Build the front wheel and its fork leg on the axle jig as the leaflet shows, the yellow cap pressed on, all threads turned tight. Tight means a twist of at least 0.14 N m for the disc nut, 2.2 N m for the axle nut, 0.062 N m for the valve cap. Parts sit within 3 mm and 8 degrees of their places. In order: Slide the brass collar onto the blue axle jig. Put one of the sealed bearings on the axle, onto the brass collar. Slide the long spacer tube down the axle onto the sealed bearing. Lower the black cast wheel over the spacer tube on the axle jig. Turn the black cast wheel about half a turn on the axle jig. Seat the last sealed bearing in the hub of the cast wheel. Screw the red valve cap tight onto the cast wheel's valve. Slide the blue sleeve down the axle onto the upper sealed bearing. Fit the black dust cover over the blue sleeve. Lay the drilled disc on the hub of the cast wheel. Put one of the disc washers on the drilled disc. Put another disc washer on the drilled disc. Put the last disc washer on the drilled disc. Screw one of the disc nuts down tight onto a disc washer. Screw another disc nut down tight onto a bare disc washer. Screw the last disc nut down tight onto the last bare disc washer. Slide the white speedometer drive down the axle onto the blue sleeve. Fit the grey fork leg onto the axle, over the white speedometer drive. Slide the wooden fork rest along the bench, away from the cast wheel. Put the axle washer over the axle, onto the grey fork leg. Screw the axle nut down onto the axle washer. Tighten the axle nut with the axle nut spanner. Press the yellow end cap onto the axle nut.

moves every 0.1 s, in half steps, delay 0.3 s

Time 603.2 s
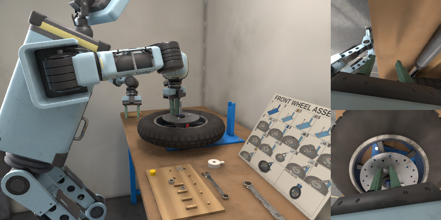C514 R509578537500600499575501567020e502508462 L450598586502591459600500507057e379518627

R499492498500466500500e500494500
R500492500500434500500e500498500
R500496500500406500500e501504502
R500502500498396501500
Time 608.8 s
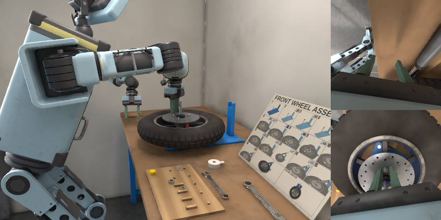C514 R509577537500600499552501585020e502508462 L450598586502591459600500507057e379518627

R500500500500392500500
R500500500500392500500
R500502500500394500500e501506497
R502500499500394500500
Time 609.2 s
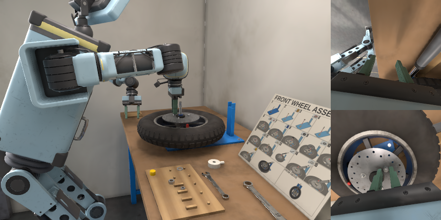C514 R509577537500600498475502597020e502509461 L450598586503591459600500507057e379518627

R502500499500392500500
R500500500500392500500e501502497
R500500500500394500500
R500500500500394500500
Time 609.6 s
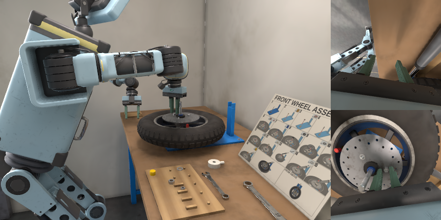C514 R509577537501600498412501548020e502511461 L450598586503591459600500507057e379518627

R500502500500394500500e501504497
R500502500500408500500
R498508501500436500500
R498510501500466500500
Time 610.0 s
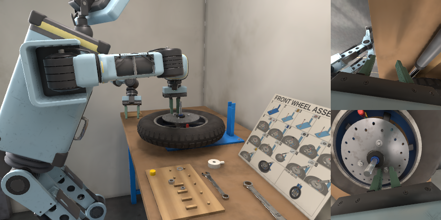C514 R509577537501600499405500469020e503512460 L450598586502591459600500507057e379518627

R500506500500488500500
hold
R500500500500500500500
R500500500500500500480
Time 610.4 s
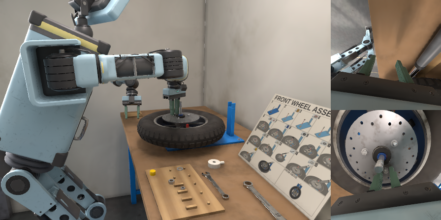C514 R509578537501600499426500433020e503514460 L450598586502591459600500507057e379518627

hold
hold
hold
R500500500500524500500
R500500500500566500500e499492503
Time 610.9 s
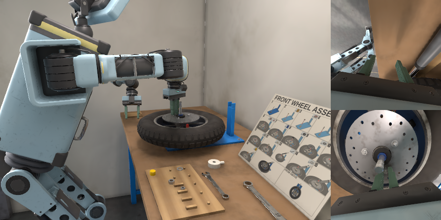C514 R509578537501600499426500433012e503514460 L450598586502591459600500507057e379518627

R500500500500592500500
R500500500500600500500
R500500500500602500500e499494503
R503500501500604500500
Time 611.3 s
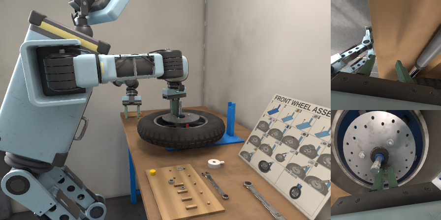C514 R509578537501600499412500452012e503513461 L450598586502591459600500507057e379518627

R503500501500604500500
R503500501500602500500e499492503
R503500501500602500500
R503500501499604498500
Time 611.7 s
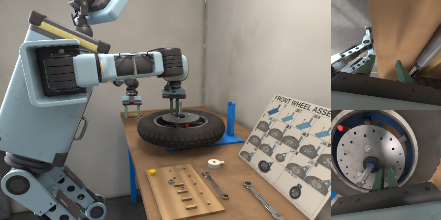C514 R509578537500600499404501527012e502512461 L450598586503591459600500507057e379518627

R503500501499604498500e497490499
R503500501500602500500
R502500499500602500500
R504500498499604498500e499490498
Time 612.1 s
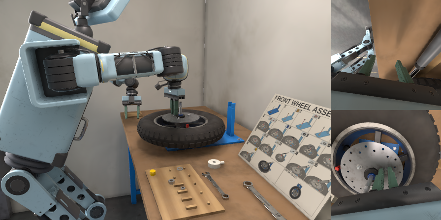C514 R509578537500600498451501587012e502511461 L450598586503591459600500507057e379518627

R504500498499604498500
R504500498500604500500
R504500498500580500500e499490498
R502498499500538500500
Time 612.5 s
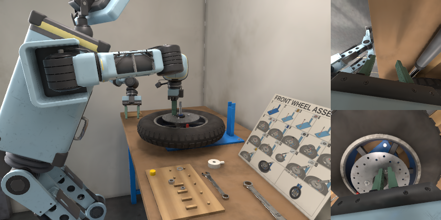C514 R509578537500600499527501596012e502510461 L450598586502591459600500507057e379518627

hold
hold
R504498498497500499510
R504498498497500499508
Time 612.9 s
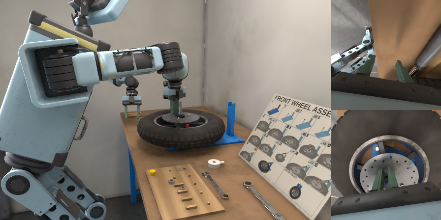C514 R509578537500600499574501567012e502508462 L450598586503591459600500507057e379518627

hold
hold
R498500501500496500500
R498494501500484500500
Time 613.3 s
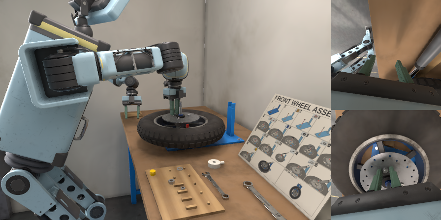C514 R509578537500600498575501566020e502508462 L450598586503591459600500507057e379518627

R498490501500466500500
R500492500500434500500
R501498497500406500500e503506496
R499500498501396502500
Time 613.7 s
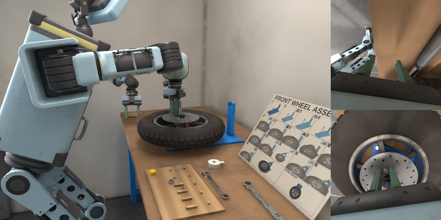C514 R509578537500600498571501571020e502508462 L450598586502591459600500507057e379518627

R500500500501394502500e502506499
R502502499500394500500
R500500500500392500500
R500500500500392500500e500504500
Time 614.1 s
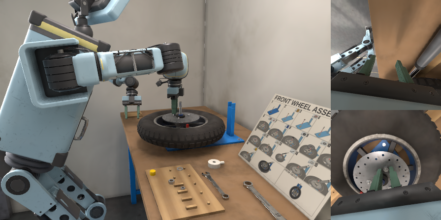C514 R509577537500600498515502599020e502509461 L450598586502591459600500507057e379518627

R502500499500394500500
R500500500500394500500
R500502500500394500500e501506502
R500500500500392500500
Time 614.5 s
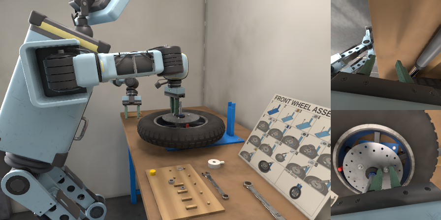C514 R509577536500600498438501579020e502511461 L450598586503591459600500507057e379518627

R500500500500392500500
R500500500500394500500e500502500
R500500500500398500500
R498506501500422500500
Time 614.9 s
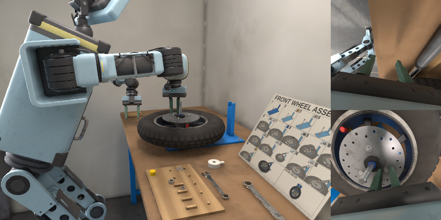C514 R509577537501600499400501509020e503512461 L450598586502591459600500507057e379518627

R500512500500452500500
R501508502500478500500
hold
hold
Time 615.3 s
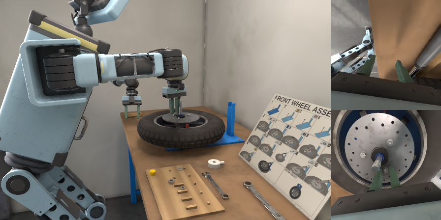C514 R509577536501600499419500441020e503513460 L450598586503591459600500507057e379518627

R500500500500500500480
hold
hold
hold
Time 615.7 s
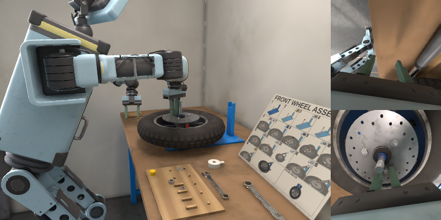C514 R509578537501600499426500433020e503514461 L450598586502591459600500507057e379518627

R500500500500508500500
R500500500500542500500e500492500
R500500500500576500500
R500500500500592500500
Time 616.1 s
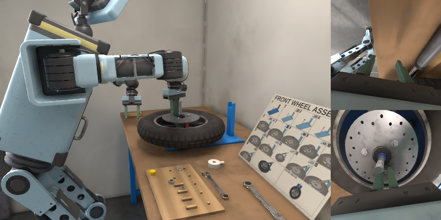C514 R509578537501600499425500433012e503514461 L450598586503591459600500507057e379518627

R500500500500596500500e500494500
R500500500500596500500
R503500501500596500500
R503500501500596500500e498494501
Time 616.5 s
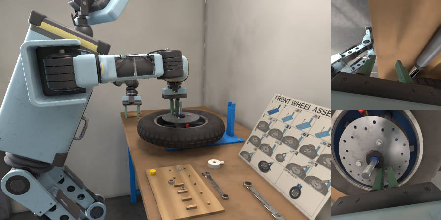C514 R509578537500600499401500485012e503514461 L450598586503591459600500507057e379518627

R503500501499598498500
R503500501499598498500
R503500501500596500500e499492503
R503500501500596500500
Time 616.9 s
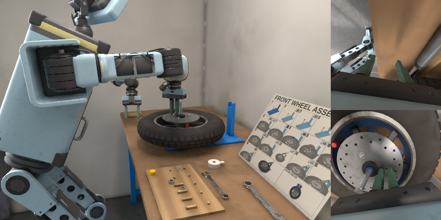C514 R509578537500600499416501555012e502512461 L450598586503591459600500507057e379518627

R503500501499598498500
R502500499499598498500e499490498
R504500498499596498500
R504500498499596498500
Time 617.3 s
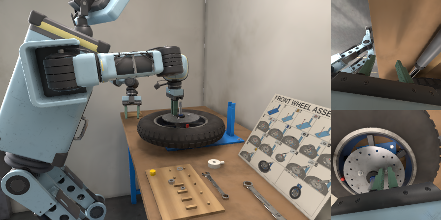C514 R509578537499600498475501597012e502511461 L450598586502591459600500507057e379518627

R504500498499596498500e499494503
R504500498500598500500
R502500499500592500500e498486501
R500500500500558500500
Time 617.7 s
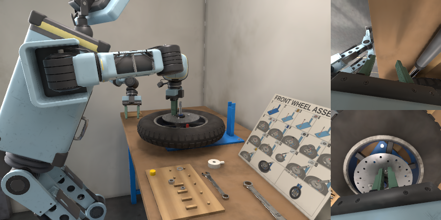C514 R509579537500600499546501589012e502510461 L450598586503591459600500507057e379518627

hold
R500500500498504501500
hold
R500500500500502500500
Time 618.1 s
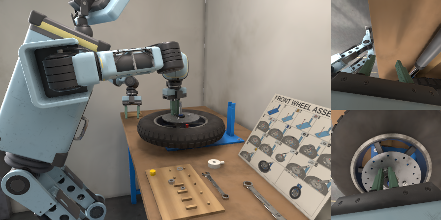C514 R509579537500600499584500554014e502508462 L450598586503591459600500507057e379518627

hold
hold
R500500500500500500510
R500500500500500500507
hold
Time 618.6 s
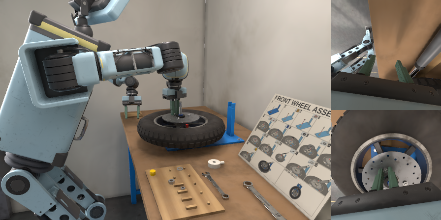C514 R509579537500600499585501553013e502508462 L450598586502591459600500507057e379518627

hold
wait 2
R500486500
R499470498
R500444496500498500500
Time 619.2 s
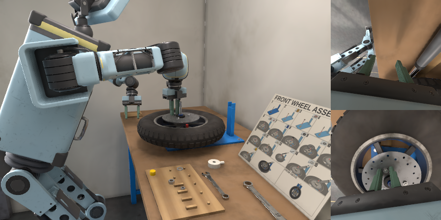C514 R509579537500600499585501553020e502508462 L450598586502591459600500507057e379518627

R500424491500494500500
R500418479500486500500
R501428463500474500500
R502456440500458500500e517468439
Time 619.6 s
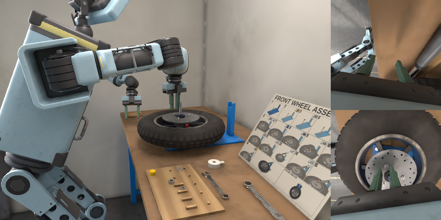C514 R509569536500600499584501554020e502504461 L450598586502591459600500507057e379518627

R502488419500446500503
R500516407500438500500
R501532404500434500500
R501542404498434501500
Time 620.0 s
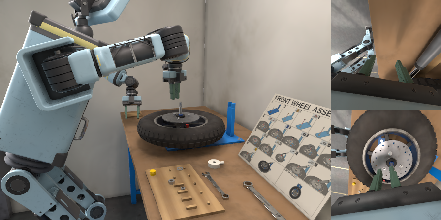C514 R509557526500600499568500573020e504496451 L450598586502591459600500507057e379518627

R501542404500436500500e509518407
R501542404500434500500
R501542404499434498500
R500544402497434499500
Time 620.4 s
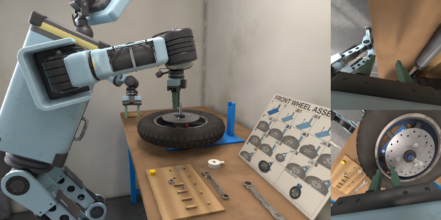C514 R510564504500600500525500597023e510500430 L450598586503591459600500507057e379519627

R501542404500434500500
R502542406500434500500e479520409
R501544404498436501500e474516417
R501544404497436499500e468518415
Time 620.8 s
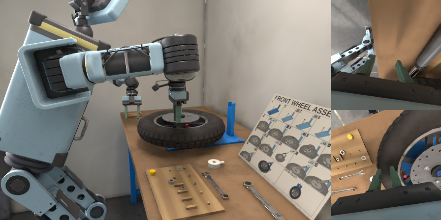C514 R510573483501600500474500597023e509505409 L450598586503591459600500507057e379518627

R501546404499434498500e462522416
R500544407500434500500e457520419
R502544406500436500500e451516422
R501546404497434499500
